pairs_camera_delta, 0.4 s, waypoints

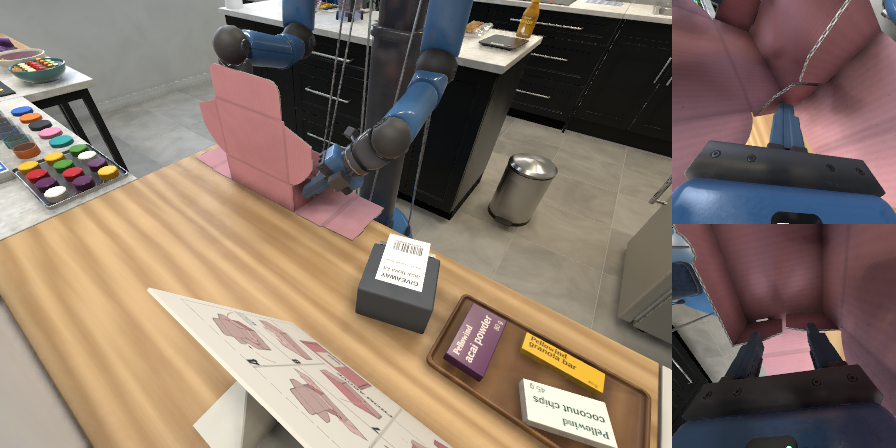R -230 -220 834, -2 74 67, -58 54 -61, 61. L -62 -77 724, -75 39 54, 66 56 51, 0. Base. Camera 1293, 2 -74 -68

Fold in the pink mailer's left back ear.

R: position x=-1 y=+6 z=+6 rotation rx=+0.2 ry=+0.3 rz=+0.0 grip=+1 | L: position x=-45 y=-24 z=+25 rotation rx=+0.1 ry=+0.2 rz=+0.1 grip=+1 | base forward=+0 left=+0 turn_left=+0.0
